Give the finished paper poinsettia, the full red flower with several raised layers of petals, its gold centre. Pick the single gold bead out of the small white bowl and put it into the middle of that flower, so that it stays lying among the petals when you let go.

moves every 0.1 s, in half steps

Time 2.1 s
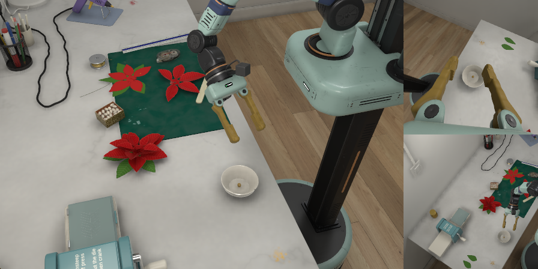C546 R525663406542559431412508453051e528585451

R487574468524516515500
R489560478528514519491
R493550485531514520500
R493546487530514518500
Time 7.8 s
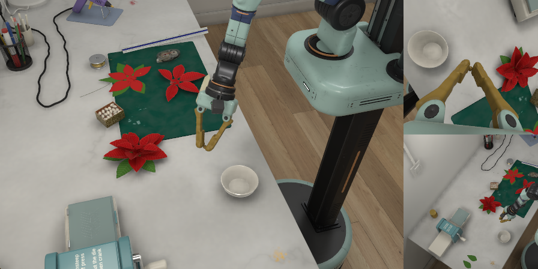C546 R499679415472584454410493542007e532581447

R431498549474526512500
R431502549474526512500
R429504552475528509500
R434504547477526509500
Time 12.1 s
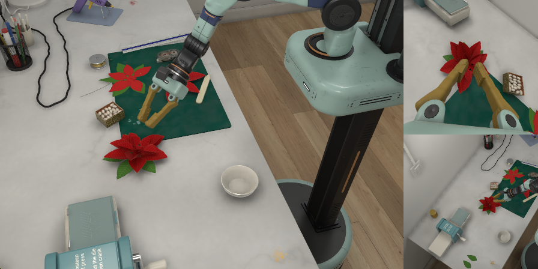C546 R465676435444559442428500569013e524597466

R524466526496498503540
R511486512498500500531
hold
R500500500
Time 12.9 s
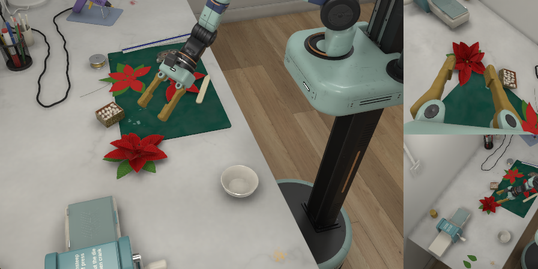C546 R468671438444557441427500569060e525593469

hold
hold
hold
hold
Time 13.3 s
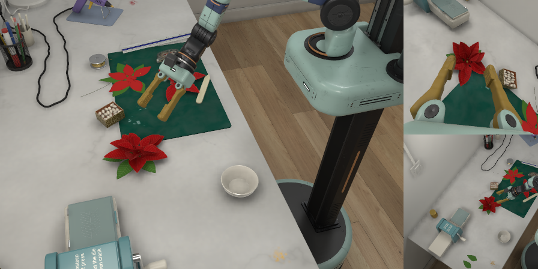C546 R468671438444557441427500569060e525593469

done
